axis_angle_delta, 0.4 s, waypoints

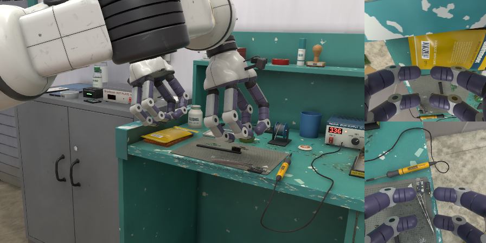R 812 -412 83, 16 -33 -93, -92 -39 -2, 30, tips 29 -28 211, 29 28 211, -29 28 211, -29 -28 211. L 707 -133 71, 16 -39 -91, 92 38 0, 15, tips 29 21 211, 29 -20 210, -29 -21 210, -29 20 210. Camera 240 -1140 354, 45 86 -24, 89 -46 2

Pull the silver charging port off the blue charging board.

right position: 0.4 -1.3 0.9; rotation: -0.98 -0.14 -0.14 3.0; gripper: 3.0; index: 0.0 0.0 0.0; middle: 0.0 0.0 0.0; ring: 0.0 0.0 0.0
left position: 0.0 0.0 0.0; gripper: 1.6; thumb: 0.0 0.0 -0.1; index: 0.0 -0.1 0.0; middle: 0.0 0.0 0.0; ring: 0.0 0.1 0.0
